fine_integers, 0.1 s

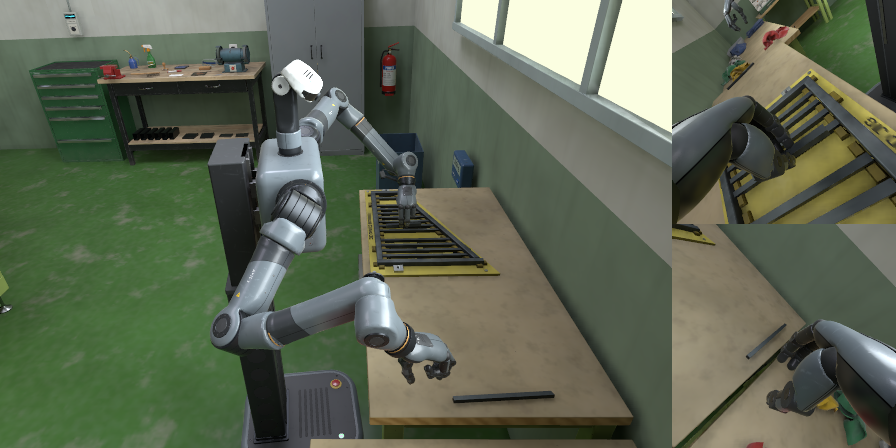R 300 -518 177, 5 1 -100, 98 18 5, 41, tips 17 18 124, 26 76 125, 6 76 125, -13 41 66. L 432 258 77, 1 -7 -100, 13 99 -7, 5, tips 16 -36 123, 24 -58 124, 6 -57 124, -13 -42 57. Base. Camera 89 -1129 909, 6 86 -51, 100 -9 -4
29984,-51801,17681,19905,23903,694,4126,1661,1789,12378,2616,7571,12459,560,7559,12494,-1315,4062,6618,43212,25757,7738,1966,31183,-1064,544,1637,-3565,12317,2446,-5771,12450,560,-5748,12418,-1348,-4210,5714,0,0,0

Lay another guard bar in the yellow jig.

30006,-51841,17642,19906,23903,685,4152,1649,1739,12303,2575,7635,12457,560,7563,12490,-1334,4059,6628,43963,32389,7665,1974,31229,-978,0,2236,-7026,10470,2246,-3872,11559,560,-3994,11436,-1326,-4133,5781,-9,1,-2
